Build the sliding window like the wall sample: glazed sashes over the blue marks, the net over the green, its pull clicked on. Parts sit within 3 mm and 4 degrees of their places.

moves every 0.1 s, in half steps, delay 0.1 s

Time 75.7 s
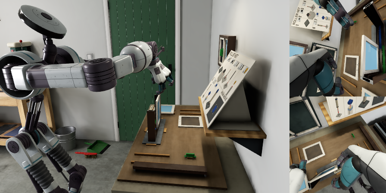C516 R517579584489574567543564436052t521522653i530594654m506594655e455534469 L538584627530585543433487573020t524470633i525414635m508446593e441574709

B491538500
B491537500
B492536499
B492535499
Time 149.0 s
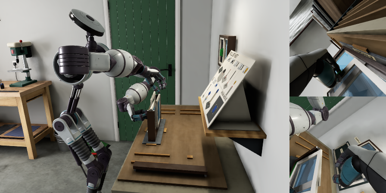C516 R522585588548588495556474579028t521534653i530582654m505583654e429521471 L503623581593483467528477593002t521455652i529431654m506434655e514586714

L500502500
L500508500
L498510500
L498510502502500498500
L501510504
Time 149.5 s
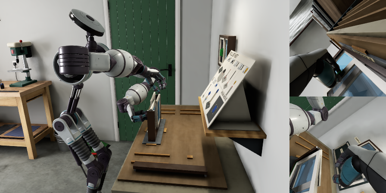C516 R522585588548588495556474579028t521534653i530582654m505583654e429521471 L503625581593482467528477593002t521455652i529431654m506434655e514587714

L503512504
L503512506
L500498500
hold
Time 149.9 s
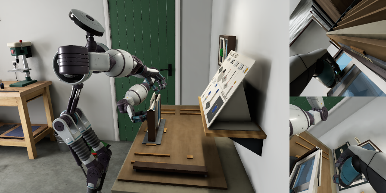C516 R522585589548588495556474579028t521534653i530582654m505583654e429521471 L502625582593482467528476593002t521455652i529431654m506434655e513588715

hold
hold
Lt499477491i500516493m501510494
hold
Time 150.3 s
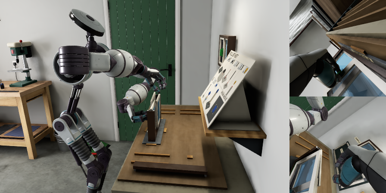C516 R522585588548588495556474579028t521534653i530582654m505583654e429521471 L503625581593482467528476593002t521455652i529431654m506434655e513588714

hold
L502496498498500500500
L504492497
L508490497
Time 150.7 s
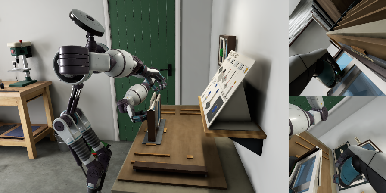C516 R522585588548588495556474579028t521534653i530582654m505583654e429521471 L503624581593482467528477593002t522455652i529431654m507434654e513588715

L508492497
L504496499
hold
hold
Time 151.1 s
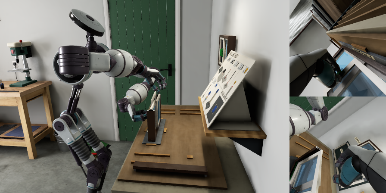C516 R522585588548588495556474579028t521534653i530582654m505583654e429521471 L504623581593482468528477593002t522455652i529431654m507434655e514587715

hold
L500500500500500502500
L502504500501498504500
L502506500e501498496
L500510500e501500496
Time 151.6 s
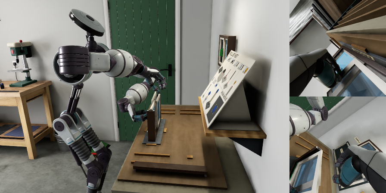C516 R522585588548588495556474579028t521534653i530582654m505583654e429521471 L504624581593484468528478593002t522455652i529431654m507434654e514587714

L500510500e500502500
L501510504e499504504
L500500500
L502500498
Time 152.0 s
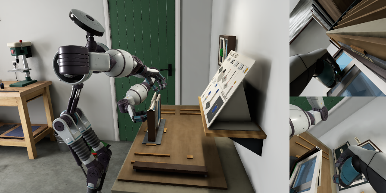C516 R522585589548588495556474579028t521534653i530582654m505583654e429521471 L504625581593484468528478593002t521455652i529432654m507434654e514587714

hold
hold
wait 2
L499500496
L499496494500498502500
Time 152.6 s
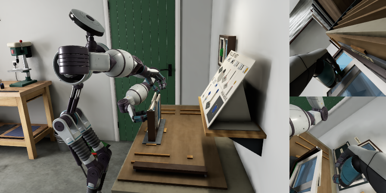C516 R522585589548588495556474579028t521534653i530582654m505583654e429521471 L504625581593484468528478593002t521455652i529432654m507434654e514588714

L497492496
L494490499
hold
hold
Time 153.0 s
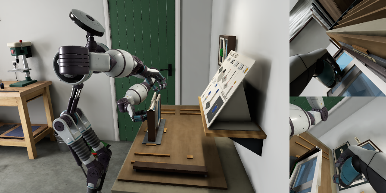C516 R522585588548588495556474579028t521534653i530582654m505583654e429521471 L503624580594485469527478594002t522455652i529432654m507434654e514588713

hold
hold
L498502502500500498500
L497506505
L497508505
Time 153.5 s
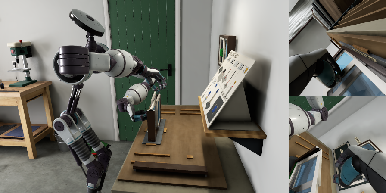C516 R522585588548588495556474579028t521534653i530582654m505583654e429521471 L503624580594484469527478594002t522455652i529432654m507434654e513589714

L499508504
L501510504t500477491m500509495
L501512504
L501510508
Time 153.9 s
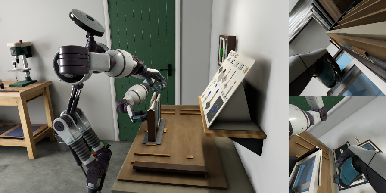C516 R522585588548588495556474579028t521534653i530582654m505583654e429521471 L503625581594483469527479594002t521455652i529432654m506434654e513589714

L502500500
hold
L501500496500500500500
hold
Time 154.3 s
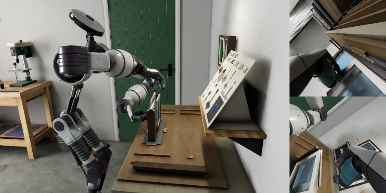C516 R522585588548588495556474579028t521534653i530582654m505583654e429521471 L503625581594484469527478594002t522455652i529431654m506434654e513590715

hold
hold
L500500500
hold
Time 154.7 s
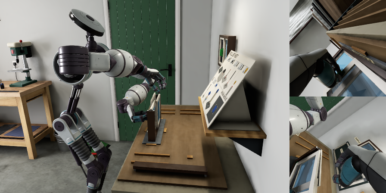C516 R522585589548588495556474579028t521534653i530582654m505583654e429521471 L503625581594483469527479594002t522455652i529431654m506434654e513590715

L502502498502498500500
L502504500
L500504500
L500504502502500498500
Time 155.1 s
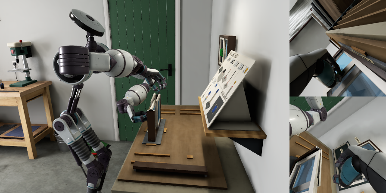C516 R522585588548588495556474579028t521534653i530582654m505583654e429521471 L503626581594483470526478594002t522455652i529431654m506434654e512590714

L501504506
L501504510
L502502512
L502500512e501492508
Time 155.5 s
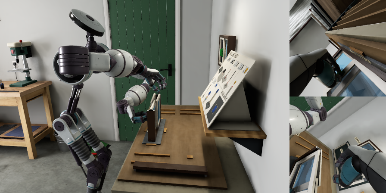C516 R522585588548588495556474579028t521534653i530582654m505583654e429521471 L503627583594483470526477594002t522455652i529431654m506434654e512590716

L501498510
L503498508498500500500
L501502508496500501500
L501502508494500501500
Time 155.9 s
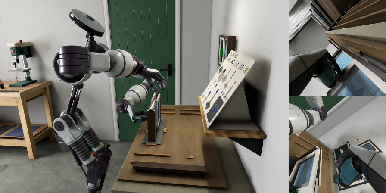C516 R522585588548588495556474579028t521534653i530582654m505583654e429521471 L504627584594483470526479594002t522455652i529431654m506434654e512590718

L501500506494500501500
L501502506494500501500
L501506504496500501500
L501506504498500500500
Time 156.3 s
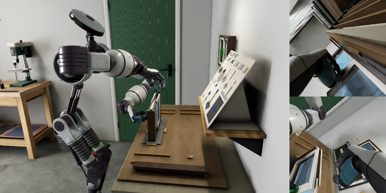C516 R522585588548588495556474579028t521534653i530582654m505583654e429521471 L504627586594482471526483595002t522455652i529431654m506434654e510591720

hold
L500500500
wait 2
L500500502
L501500504
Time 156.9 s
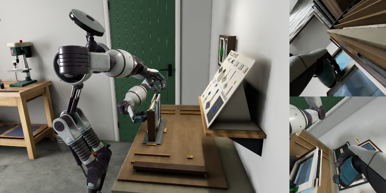C516 R522585588548588495556474579028t521534653i530582654m505583654e429521471 L504628586594482471526484595002t522455652i529432654m506434654e510591721

L501500504
hold
hold
hold
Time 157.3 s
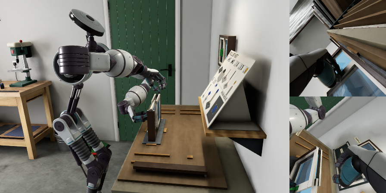C516 R522585588548588495556474579028t521534653i530582654m505583654e429521471 L504628587594482471527484595005t522457653i530430654m506433655e510591721

L500500500500500500500t499488496i500509497m500504498
Lt500499500i500501500m500501500
Lt500501500i500499500m500499500
hold
Lt500500499i500499499m500499499
Lt500501500
Lt500505500i500495500m500495500
Lt499510500i500490500m500488500
Lt499511501i500489501m500487500
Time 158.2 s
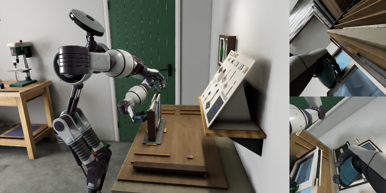C516 R522585588548588495556474579028t521534653i530582654m505583654e429521471 L504628587594482471527484595011t522460652i530427654m506430654e510591721

Lt500506501i500493501
Lt500501501
Lt500498500
hold
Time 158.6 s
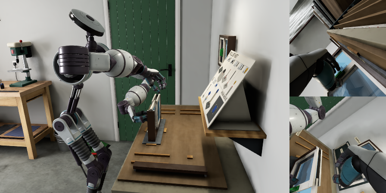C516 R522585588548588495556474579028t521534653i530582654m505583654e429521471 L504628587594482471526484595028t521466653i530418655m506418654e510591721

hold
Rt500495500i500504500m501504500 L485504506e498506498
Rt500492500i500508500m501507500 L465506511e493516497
Rt500489500i500511500m500510500 L450510515e488526498
R502496498500502500500t500489500i500511500m500511500 L444510516e484530498
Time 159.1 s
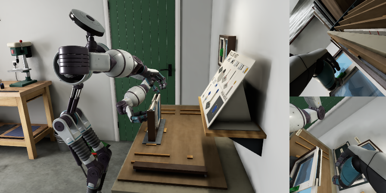C516 R522585588548588495556474579042t521527653i530590654m506590654e429521471 L498629589594482471527484595028t521466653i530418655m506418654e509594721

R508488489504508499500t500488500i500511500m500511500 L446508516e482530499
R517480477510516499500m500508500 L452508515e484528498
R525470466514524500500 L469506508e490518497
R530464455516530500500 Le498508498
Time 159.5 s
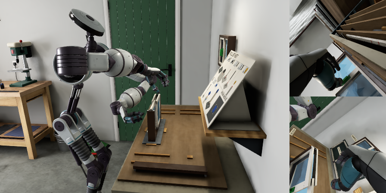C516 R526581584547588495564469570064t521516653i530600654m506601654e426522470 L488631592594482471527484595028t521466653i530418655m506418654e505600721

R529460451518532499500i500501500
R525468448518532501500
R521470447518534499500
R517476447516534500500
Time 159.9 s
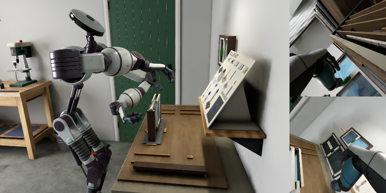C516 R531573573546589496579461548066t521515653i530601654m506601654e420525468 L488631592594482471527484595028t521466653i530418655m506418654e505600721

R514480445516534502500
R512482444516534502500e477502493
R506488443514534502500
R504490441514534502500
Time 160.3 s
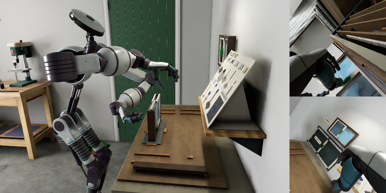C516 R534569560543590496588458521066t521515653i530601654m506601654e415526466 L488631592594482471527484595028t521466653i530418655m506418654e505600721

R502496441514534502500
R499500439514534502500
R497502440515534504500
R495506438515534504500
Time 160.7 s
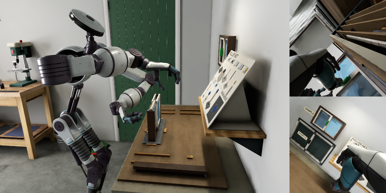C516 R533569545540592496591460489066t521515653i530601654m506601654e409529465 L488631592594482471527484595028t521466653i530418655m506418654e505600721

R491510437515536504500e477504495
R491514437515536504500e479500497
R489516437512536502500
R489522437513534504500
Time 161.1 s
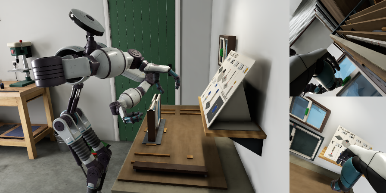C516 R531572533537593496586464464066t521515653i530601654m506601654e404530464 L488631592594482471527484595028t521466653i530418655m506418654e505599720

R487524437513534504500
R487526437513536504500
R485530437513536504500
R485534437513536504500
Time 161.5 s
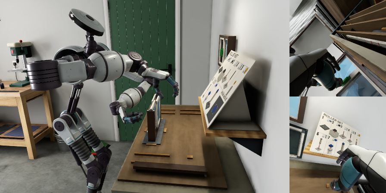C516 R527578519534594497574472439066t521515653i530601654m506601654e400533463 L488631592594482471527484595028t521466653i530418655m506418654e505599720

R485538436510536503500
R485542436510534503500
R485544437512534502500
R485548439513536504500
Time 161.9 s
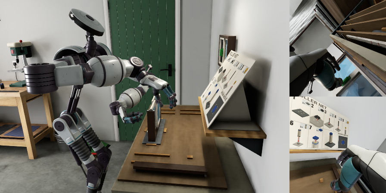C516 R524587505531595498556480420066t521515653i530601654m506601654e396536463 L488631592594482471527484595028t521466653i530418655m506418654e505599721

R485552437513536504500
R487554439512536502500e500502500
R487558439510536503500
R490560441510536503500
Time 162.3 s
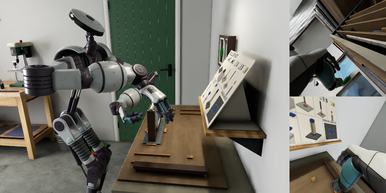C516 R520599492529596499532490406066t521515653i530601654m506601654e396538463 L488631592594482471527484595028t521466653i530418655m506418654e505600721

R490566443512536500500
R492568445512536500500
R492572445512534500500
R497570448510532501500
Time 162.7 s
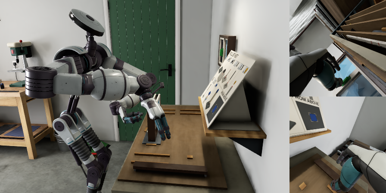C516 R518614480529596501506499400066t521515653i530601654m506601654e397540463 L488631592594482471527484595028t521466653i530418655m506418654e505600721

R498564456510530499500
R499554466508526499500
R498542474506518499500e516500502
R499528482504512499500
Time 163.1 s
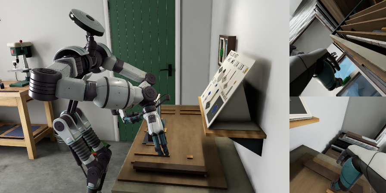C516 R518627471530595502486506401066t521515653i530601654m506601654e401542463 L488631592594482471527484595028t521466653i530418655m506418654e505600721

R501512492
R500504498
hold
hold
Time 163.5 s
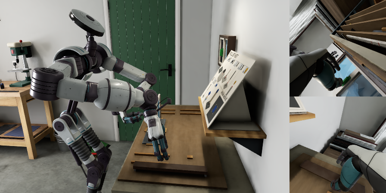C516 R518628470530595502485507401066t521515653i530601654m506601654e402542463 L488631592594482471527484595028t521466653i530418655m506418654e505600721

hold
R506518499
R510538497
R514554496
R516558498
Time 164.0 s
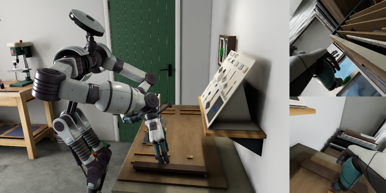C516 R520637470530595502485507401066t521515653i530601654m506601654e405543463 L488631592594482471526484595028t521466653i530418655m506418654e505600721

R512554500500498500500
R512542500
R510534499
R508530501
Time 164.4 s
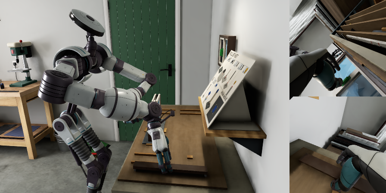C516 R522645470530595502486506401066t521515653i530601654m506601654e410546464 L488631592594482471526484595028t521466653i530418655m506418654e505600721

R506520501
hold
hold
hold
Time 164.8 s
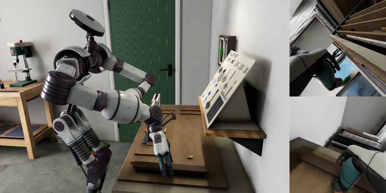C516 R523648470530595502486506401066t521515653i530601654m506601654e412547465 L488631592594482471527484595028t521466653i530418655m506418654e505600721

hold
Rt500503500i500498500m500499500
Rt500506500i500495500m500495500
hold
Rt500504500i500495500m500495500
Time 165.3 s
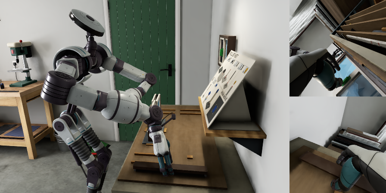C516 R523647470530595502486506401058t521519653i530597654m506597654e412547465 L488631592594482471527484595028t521466653i530418655m506418654e505600721

Rt500504500i500495500m500496500
Ri500495500m500496500
Rt500503500i500495500m500496500
Rt500503500i500495500m500496500
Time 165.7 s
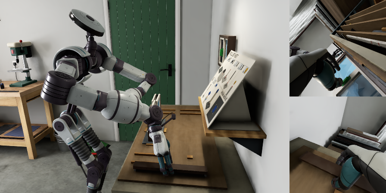C516 R523647470530595502486506401050t521523653i530592654m506593654e412547465 L488631592594482471527484595028t521466653i530418655m506418654e505600721

Rt500504500i500495500m500496500
Ri500501500m500496500
Rt500504500m500496500
Rt500504500m500496500
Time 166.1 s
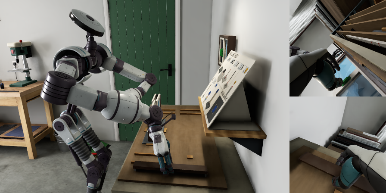C516 R523647470530595502486506401043t522526653i530589655m506588654e412547465 L488631592594482471527484595028t521466653i530418655m506418654e505600721

Rt500504500i500496500m500499500
Rt501518496i500486497m500495498
Rt503531491i500479495m500491497
Rt503534489i499479494m500488496
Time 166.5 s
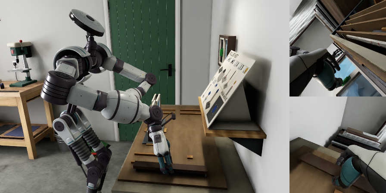C516 R523647470530595502486506401038t522529653i530587654m506587654e412547465 L488631592594482471527484595028t521466653i530418655m506418654e505600721

Rt503535489i499477494m500487496
Rt503534489
hold
Rm501487496
hold
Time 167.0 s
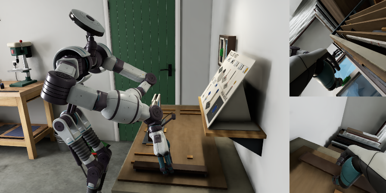C516 R523647470530595502486506401037t522530653i529587654m506587654e412547465 L488631592594482471527484595028t521466653i530418655m506418654e505600721

R500496500
R498482500e496488499
R498462502 L500496498
R499446508502494500500 L498482486499496506500
R494438515504486501500 L498466470500492512500
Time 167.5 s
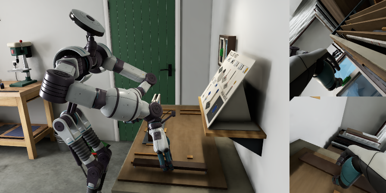C516 R523641471530595503487507401037t522530653i529587655m506587654e409544464 L488629591595484472526485595027t521466653i530418655m506418654e506601719

R493436521504476501500 L497442450501488518500e513508434
R490440530507468503500 L497424434499484522500e517508407
R491442536508464503500 L500414427500484526500e514508397
R491438538510464503500 L504412431498484531500e512506397
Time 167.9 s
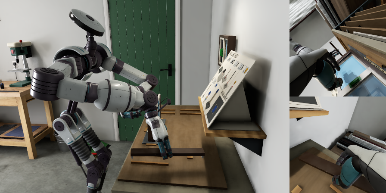C516 R521628477526596513509511401037t522530653i529587655m506587654e399541463 L488615578598499482518488598027t521466653i530418655m506418654e508602702

R488432544510464503500 L512408440494484531500e510500404
R489428548508464503500 L517404447492484531500e508494412
R489426552508464503500 L527404460490486532500e506488432
R490426554510466503500 L534408471488488532500e508484454
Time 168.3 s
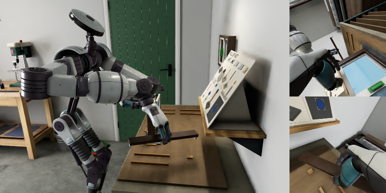C516 R518612488519595526534518408037t522530653i529587655m506587654e391540462 L492595567597523493508496600027t521466653i530418655m506418654e510601683

R490428558509468505500 L542416486486490532500e509484479
R492428558509470505500 L548418499482492531500e508484501
R493432562508474503500 L557426516480494531500e506490527
R491434562507476503500 L561434530480498531500e505496550
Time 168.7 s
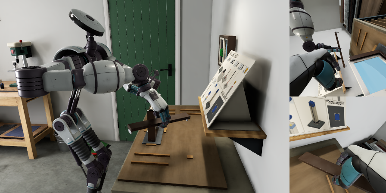C516 R516596503509593535555525420037t522530653i529587655m506587654e388538462 L504577567587549494501511599027t521466653i530418655m506418654e512598682

R491440566505478503500 L564444541478500529500e500502569
R493446566505480503500 L566452551478500527500e494506584
R494450568505482503500 L569462561476500528500e486510599
R494456570505484503500 L570470569476500528500
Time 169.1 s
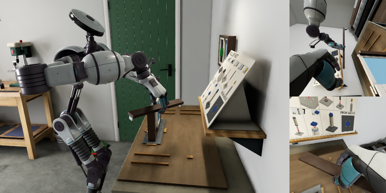C516 R514585515503592538564527429037t522530653i529587655m506587654e392535463 L516569577576563485497525597027t521466653i530418655m506418654e511599700

R494464572502484502500 L570480577475502526500
R495468576502484500500 L568488583473502526500
R495476579500482498500 L565500588471500526500
R494482584500482498500e539478505 L563508588471500524500
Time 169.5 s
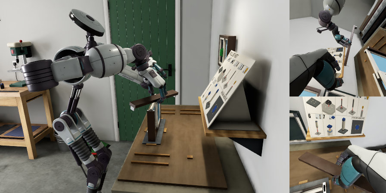C516 R513578532499592539573527437037t522530653i529587655m506587654e399532463 L530566594561573471491543590027t521466653i530418655m506418654e502603725

R494492588499480496500e540478508 L559518589471498522500
R497498591499478494500 L553526587471496522500
R495510596499474492500 L542540583471494522500
R496518602497472490500 L533546576470492518500
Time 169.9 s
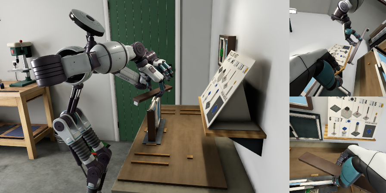C516 R512578552496593537584523450037t522530653i529587655m506587654e408528465 L541571612549575456481559578027t521466653i530418655m506418654e484609748

R496526602496470488500t502534489i500477493m501486495e561488516 L521554564470488516500
R496532600496468488500 L511558551472486514500
R496532587496470488500 L501556536475484510500
R498534573496472488500 L493550523481484507500
